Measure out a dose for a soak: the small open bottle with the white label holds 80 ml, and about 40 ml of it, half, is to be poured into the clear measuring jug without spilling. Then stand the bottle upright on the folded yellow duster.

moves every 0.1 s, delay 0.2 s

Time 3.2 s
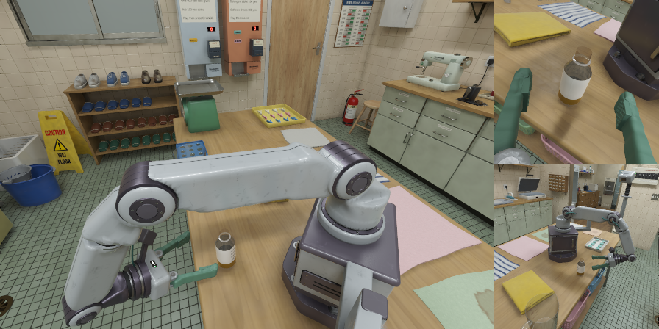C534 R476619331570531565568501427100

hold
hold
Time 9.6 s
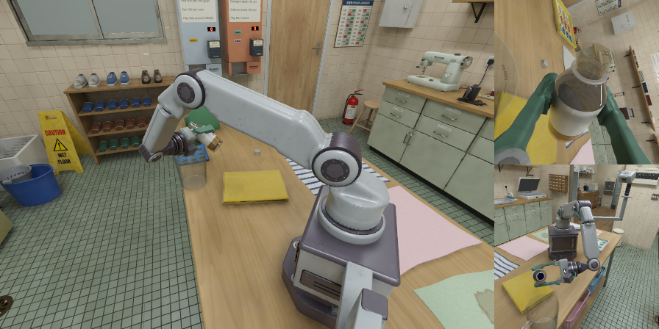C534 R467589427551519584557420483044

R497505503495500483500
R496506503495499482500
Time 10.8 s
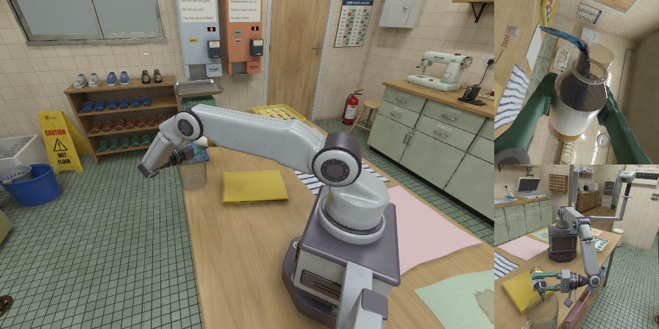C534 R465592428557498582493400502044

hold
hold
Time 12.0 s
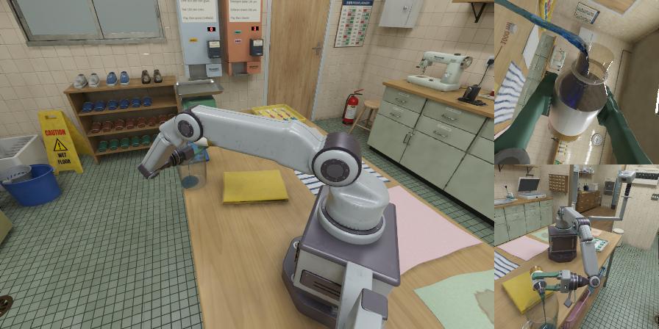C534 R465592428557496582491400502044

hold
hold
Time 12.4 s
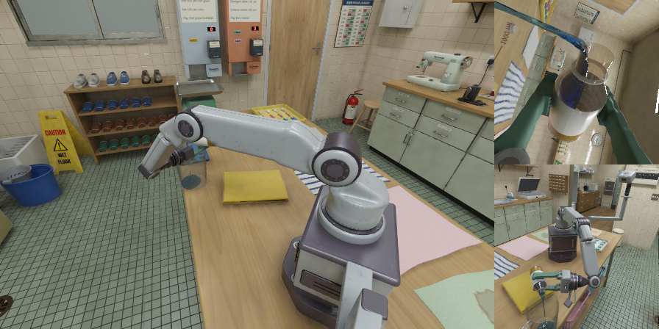C534 R465592428557496582491400502044

hold
hold
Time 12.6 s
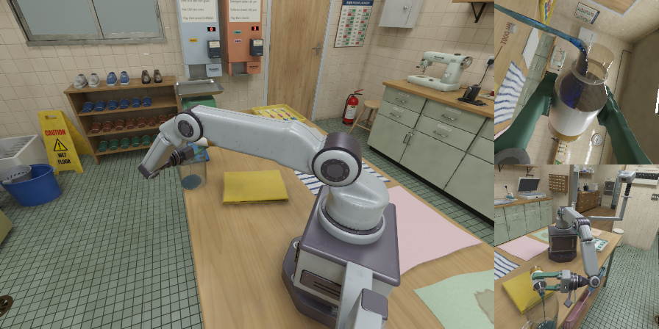C534 R465592428557496582491400502044

hold
hold
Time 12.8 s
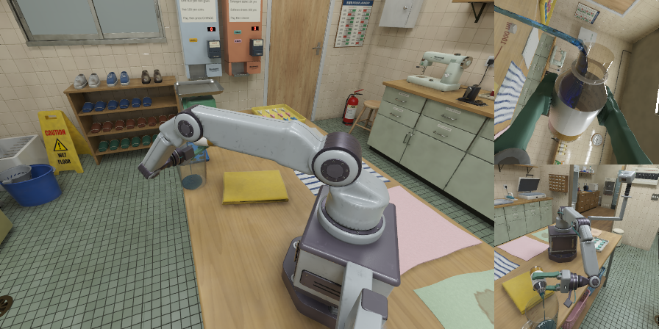C534 R465592428557496582491400502044

hold
hold
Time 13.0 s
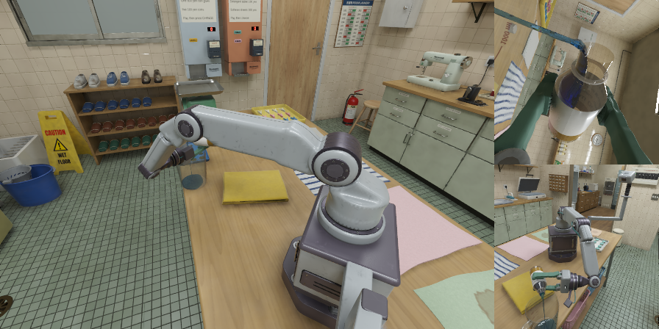C534 R465592428557496582491400502044

hold
hold
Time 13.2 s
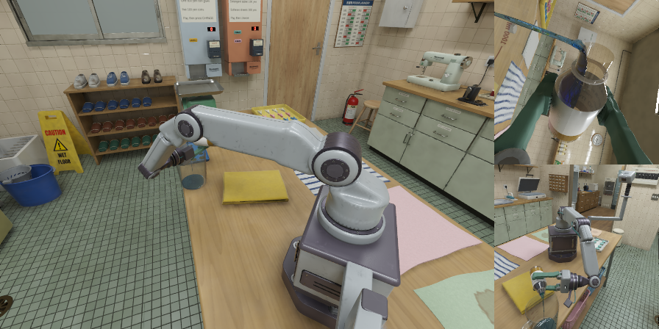C534 R465592428557496582491400502044

hold
hold
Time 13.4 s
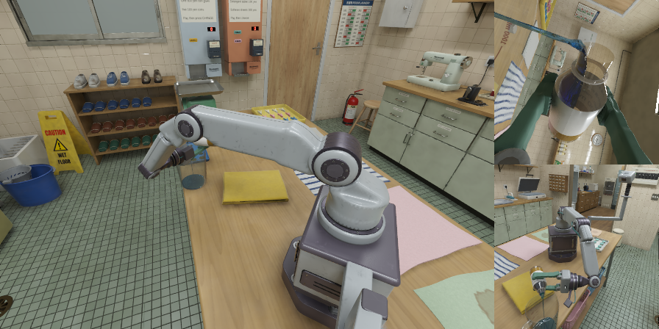C534 R465592428557496582491400502044

hold
hold
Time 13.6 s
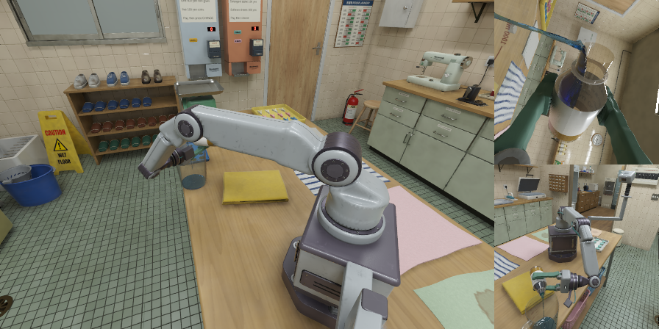C534 R465592428557496582491400502044

hold
hold
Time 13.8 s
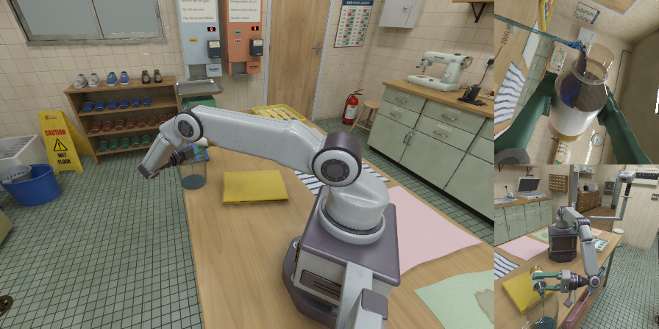C534 R465592428557496582491400502044

R500500501
hold
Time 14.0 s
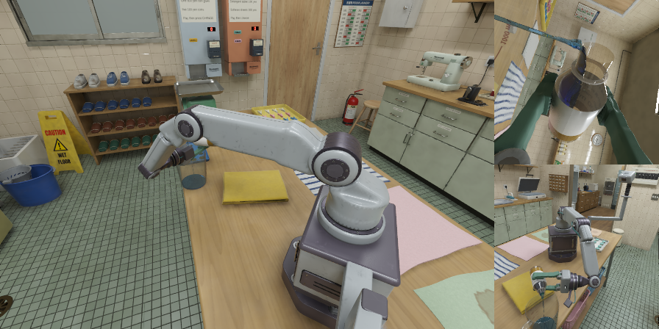C534 R465592428557496582491400502044

hold
hold
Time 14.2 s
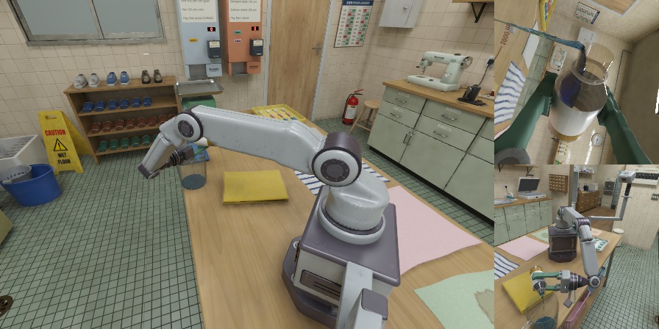C534 R465592429557496582491400502044

R500500500500500502500
R500500500501500506500
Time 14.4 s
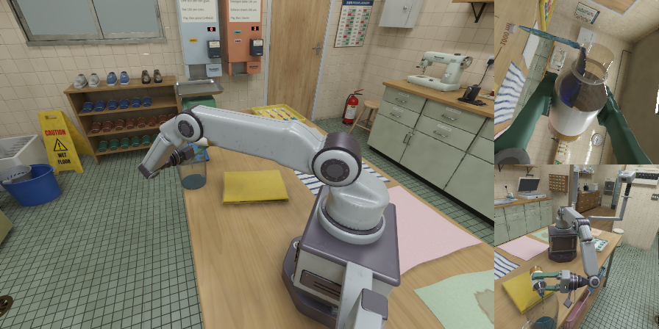C534 R465592429557496582491400502044

R500500500503500510500
R500500500504500514500
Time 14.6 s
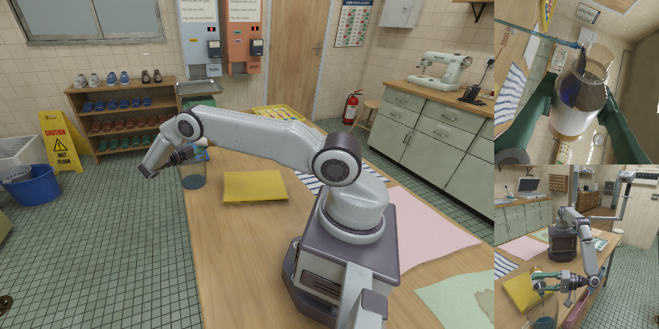C534 R465592429557498582493400502044

R500500500505500517500
R500501500505500517500
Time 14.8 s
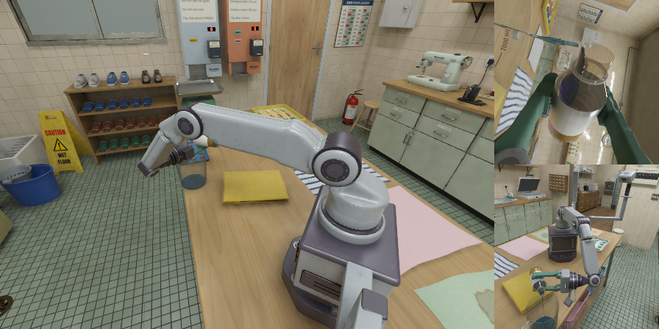C534 R465592429557500582502400499044

R500501500505500517500
R501500500505500518500
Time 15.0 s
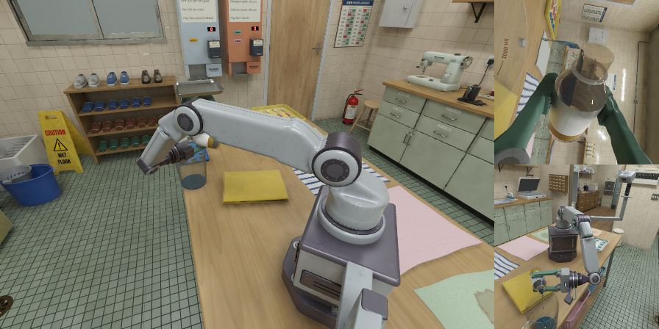C534 R465592429557505582515401495044

R501499500505501518500
R502499499505502517500
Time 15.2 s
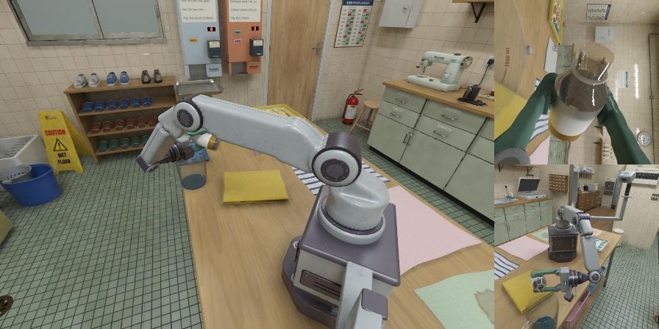C534 R465593429556509583528404492044

R504498499506502517500
R506497500506503517500
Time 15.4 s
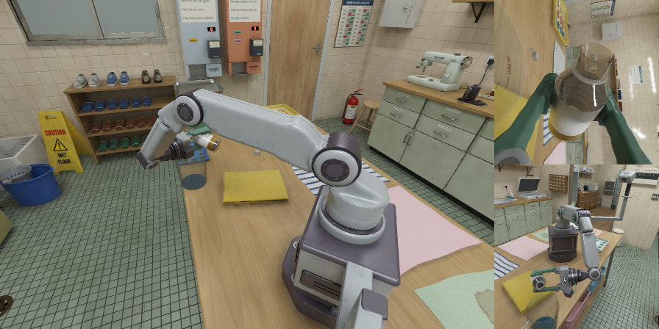C534 R465592429555513583540409488044

R508498499506504517500
R510498498506504516500
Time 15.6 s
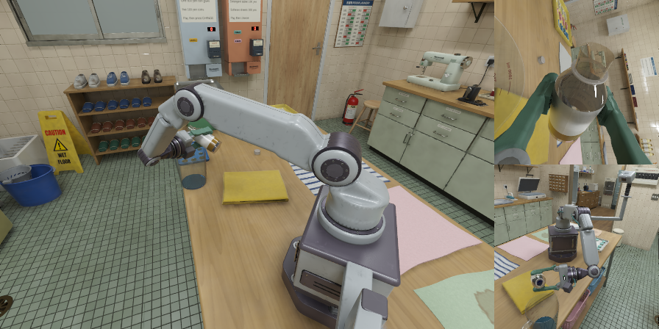C534 R466592428554517582552416483044

R514499498506504516500
R518500498506504517500
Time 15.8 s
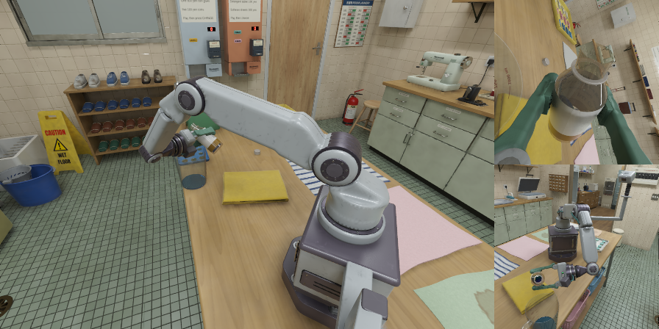C534 R468592428554520582561424478044

R522501498506504516500
R525503497507505516500
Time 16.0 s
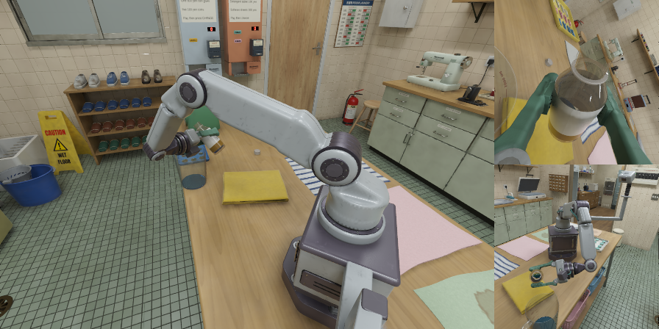C534 R471592428554523581569434473044

R528506497507505516500
R531509497507505515500
